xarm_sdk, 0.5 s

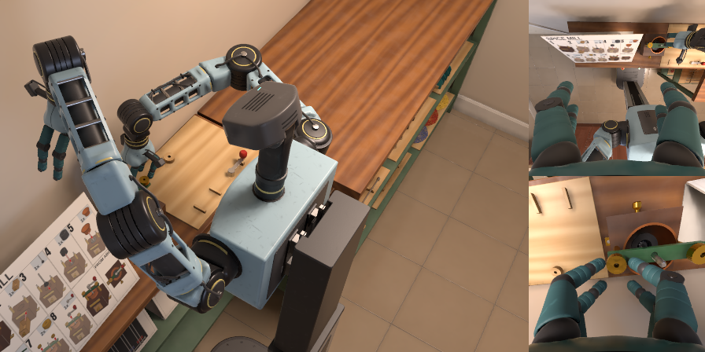R 465 -74 167, 0 0 -100, 11 99 0, 29, tips 18 -23 131, 19 23 131, -19 23 131, -19 -23 131. L 376 212 583, 0 0 -100, 0 -100 0, 112, tips 19 66 131, 19 -66 131, -19 -66 131, -19 66 131. Base. Camera -318 835 1572, 27 -59 -76, -85 -51 9
right.set_servo_cartesian([464.7, -74.2, 166.5, -180.0, -0.1, 173.4])
right.set_gripper_position(224)
right.move_thumb(18.2, -22.7, 131.0)
right.move_index(18.6, 22.9, 131.3)
right.move_middle(-18.6, 22.8, 130.7)
right.move_ring(-18.6, -22.7, 131.1)
left.set_servo_cartesian([376.0, 211.9, 583.2, 180.0, 0.0, 0.1])
left.set_gripper_position(850)
left.move_thumb(18.6, 66.1, 131.0)
left.move_index(18.6, -66.1, 131.0)
left.move_middle(-18.6, -66.1, 131.0)
left.move_ring(-18.6, 66.1, 131.0)
base.move(0.0, 0.0, 0.0)

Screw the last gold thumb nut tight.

right.set_servo_cartesian([462.8, -63.2, 166.7, -180.1, 0.0, 208.6])
right.set_gripper_position(55)
right.move_thumb(18.2, -20.0, 131.4)
right.move_index(18.6, 18.2, 131.5)
right.move_middle(-18.6, 15.1, 131.7)
right.move_ring(-18.6, -15.4, 131.1)
left.set_servo_cartesian([376.0, 212.3, 583.2, 179.9, 0.1, 0.1])
